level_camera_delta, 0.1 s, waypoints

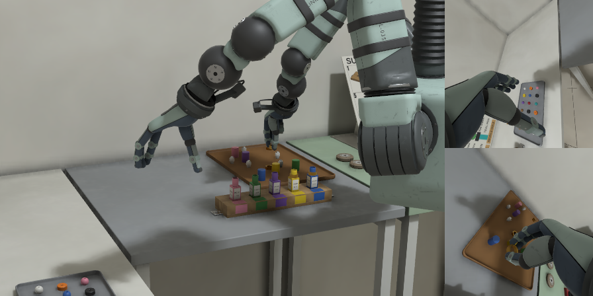R 130 532 1812, 0 100 0, -22 0 97, 13, tips 13 25 105, 20 50 105, 5 52 105, -8 37 47. L -87 391 1210, 0 100 0, 92 0 -38, 81, tips 13 10 103, 18 -89 104, 3 -89 105, -11 -90 102. Base. Camera 1444, 0 29 96, 100 0 0

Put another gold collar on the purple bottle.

R498498425499501500487t501512497i499494498m500494498r500500500 L500500500500500500500 B500500501
